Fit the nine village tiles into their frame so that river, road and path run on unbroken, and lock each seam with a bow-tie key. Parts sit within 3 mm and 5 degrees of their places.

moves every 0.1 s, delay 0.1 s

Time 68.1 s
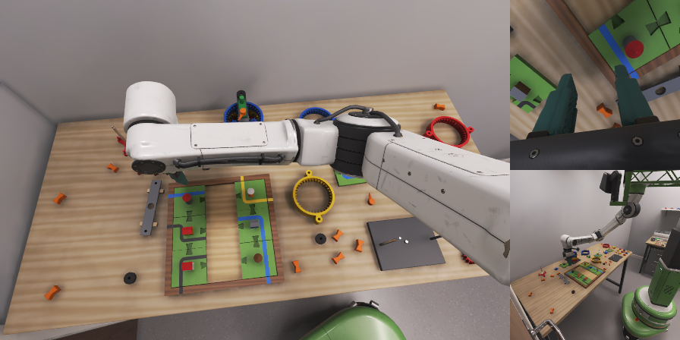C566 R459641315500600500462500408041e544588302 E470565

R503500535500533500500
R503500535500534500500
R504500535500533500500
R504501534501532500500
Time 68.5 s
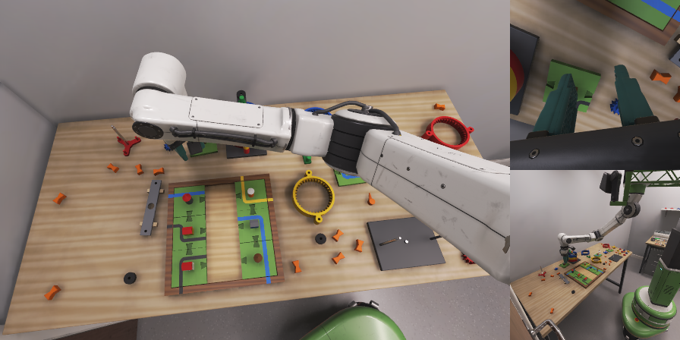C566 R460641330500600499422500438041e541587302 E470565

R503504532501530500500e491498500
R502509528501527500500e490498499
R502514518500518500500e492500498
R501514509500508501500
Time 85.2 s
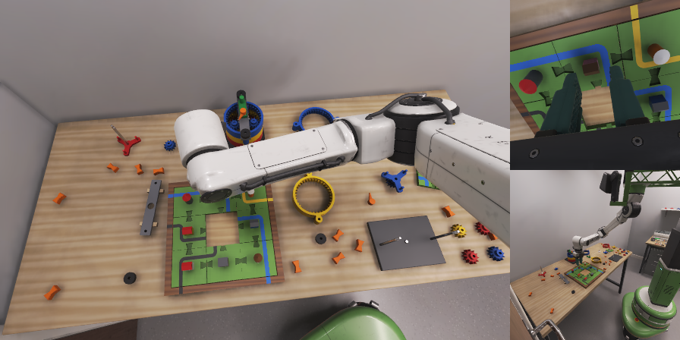C566 R480643303500600501600500503032e566585306 E470565

R534495504500534500500
R536499504499536500500
R536500504499537500500e532506481
R536500504500537499500e531503483
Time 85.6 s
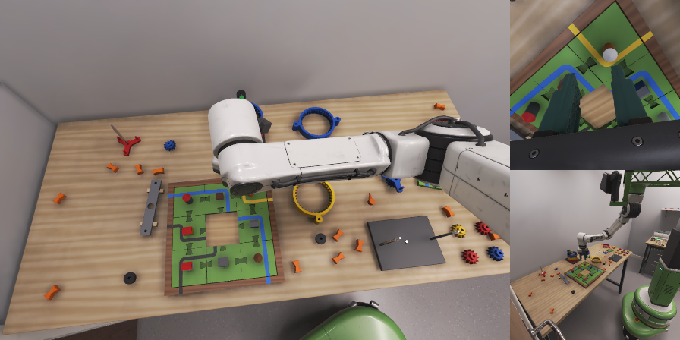C566 R494640305499600500589501455035e579591297 E470565

R536500504500536499500e531500484
R536500504500536500500e531499483
R537500505500537500500e529503476
R536500504500537499500e527502476
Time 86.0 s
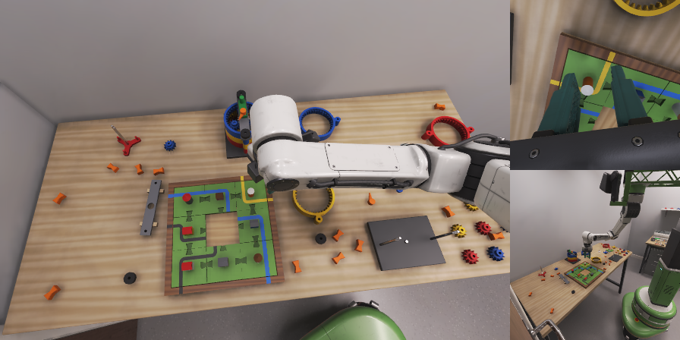C566 R510640307499600500552501415035e593591289 E470565

R536500504499536499500e527497479
R536500504499536500500e525500475
R536500504500537500500
R536500504500537499500e520502472
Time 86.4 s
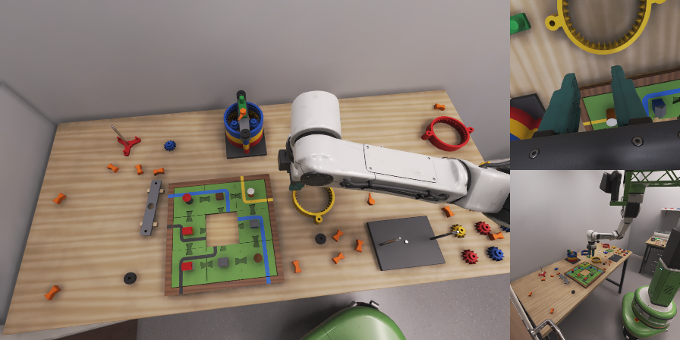C566 R525641309500600500500500400035e605591278 E470565

R536499505500536499500e521495477
R536499505500536500500e517499473
R536500504500536500500e511506467
R536500504500536500500e513501472
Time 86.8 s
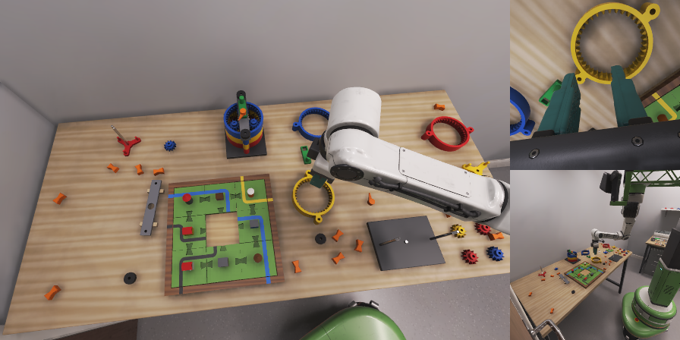C566 R541641311500600500447500415035e614592266 E470565

R536500504500537500500e515495478
R537500505500537500500e509499475
R536499505499536500500e503504473
R536499504499536500500e508497479
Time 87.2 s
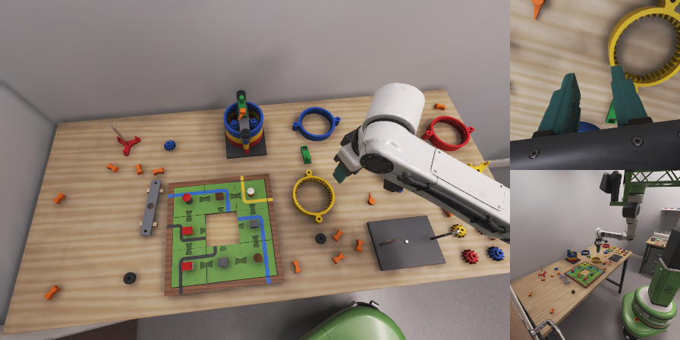C566 R557641313500600501410500456035e619592254 E470565

R536500504500536499500e508497481
R537500505500536499500e502502480
R536500504500537500500e505498483
R536500504500537500500e504498484
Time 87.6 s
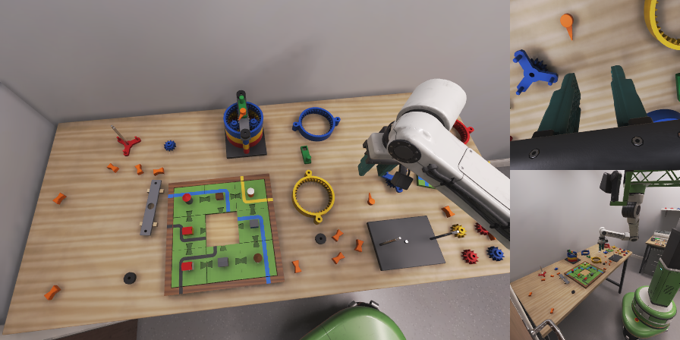C566 R573641315500600500400500509035e621592245 E470565

R536499504500536500500e499502485
R536500504500536500500e503498488
R536500504500536500500e503498490
R536500505500536500500e498502492
